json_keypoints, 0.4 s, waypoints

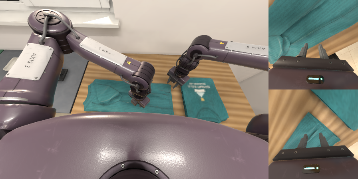R 423 -238 135, 0 0 -100, -74 -67 0, 40. L 285 -16 128, -1 1 -100, -65 -76 0, 38. Base. Camera 117 1 662, 44 2 -90, 4 -100 0
{"right": {"points": [423.0, -238.6, 255.2, 445.4, -218.1, 135.2, 400.6, -258.4, 135.1]}, "left": {"points": [285.8, -16.4, 248.4, 266.3, -37.5, 128.3, 304.1, 6.4, 128.4]}, "base": [0.0, 0.0, 0.000]}

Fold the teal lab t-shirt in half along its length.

{"right": {"points": [435.1, -223.9, 247.1, 451.9, -200.6, 127.1, 418.6, -247.3, 127.1]}, "left": {"points": [263.2, -99.4, 247.6, 245.8, -123.1, 127.7, 279.0, -75.6, 127.5]}, "base": [0.0, -0.1, 0.000]}
